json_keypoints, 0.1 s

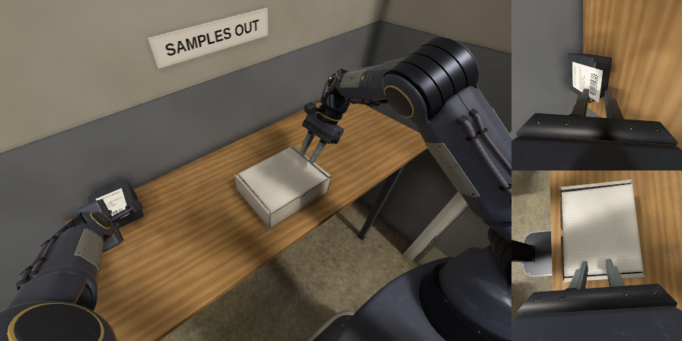R 553 -169 119, 0 47 -88, 100 0 0, 33. L 694 401 106, 71 -4 -71, -70 3 -71, 29. Base. Camera 170 258 650, 59 -36 -73, -57 -82 -5
{"right": {"points": [552.6, -225.8, 224.7, 525.9, -169.3, 118.8, 579.2, -169.4, 118.8]}, "left": {"points": [609.1, 405.1, 190.9, 676.8, 401.6, 88.9, 711.3, 400.0, 123.6]}, "base": [0.0, 0.0, 0.000]}

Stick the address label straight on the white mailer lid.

{"right": {"points": [552.3, -226.0, 224.5, 525.7, -169.5, 118.6, 579.0, -169.6, 118.5]}, "left": {"points": [611.4, 403.9, 188.8, 679.0, 400.5, 86.8, 713.6, 398.9, 121.5]}, "base": [0.1, 0.0, 0.000]}
